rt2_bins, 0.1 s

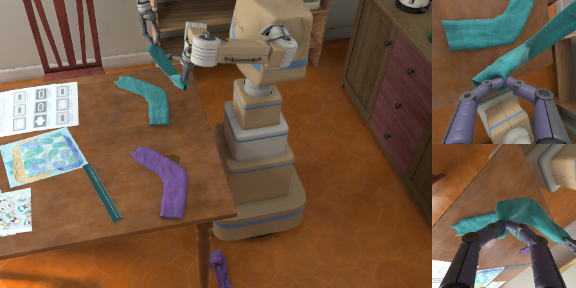R 424 -257 948, -12 38 -92, -68 64 35, 0, tips 0 -6 147, 0 10 146. L 336 11 948, 11 -37 -92, -22 -91 34, 0, tips 0 9 143, 0 -6 142. Base. Camera 604 1664 2265, -17 -68 -72, -97 23 1

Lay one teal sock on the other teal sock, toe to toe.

0 144 129 127 129 123 133 255 128 128 128 128 128 128 139 127 128 128 128 134 255 128 128 128 128 128 128 128 128 128
